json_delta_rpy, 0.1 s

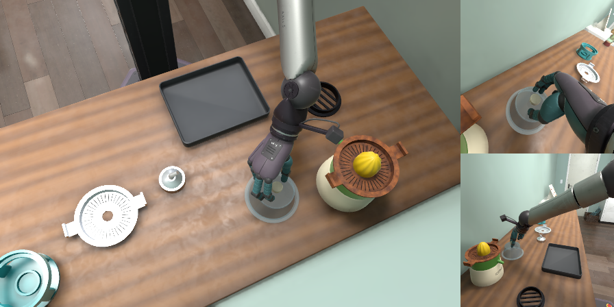R 712 72 81, 30 11 -95, 36 -93 1, 42, tips 15 19 124, 24 74 125, 6 79 125, -10 41 64, -22 40 58. Camera 864 -156 847, -32 20 -92, 42 91 5

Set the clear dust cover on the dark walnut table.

{"arm": {"position": {"x": 0.1, "y": 0.0, "z": 2.1}, "middle": {"middle_x": -0.1, "middle_y": -1.0, "middle_z": 0.0}, "ring": {"ring_x": 0.0, "ring_y": -0.9, "ring_z": 0.8}}}
